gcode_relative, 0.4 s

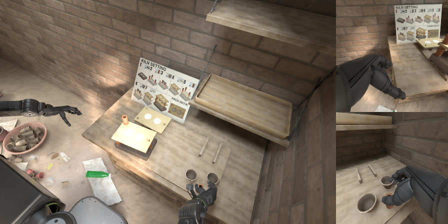R 466 -509 121, 54 38 -75, 58 -81 0, 44, tips 13 11 105, 18 67 106, 3 68 106, -10 68 102, -24 70 92. L 435 249 121, 6 -60 -79, -98 -19 7, 75, tips 13 5 105, 18 -83 105, 3 -83 105, -11 -84 103, -23 -81 90. Base. Camera 171 -450 897, 58 28 -77, 49 -87 5

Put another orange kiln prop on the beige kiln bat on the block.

T1 G91 G1 X-8.4 Y-47.0 Z-13.8 A0.2 B-0.1 C-2.6 S43.9
T2 G91 G1 X0.0 Y0.0 Z0.0 A0.0 B0.0 C0.0 S74.8
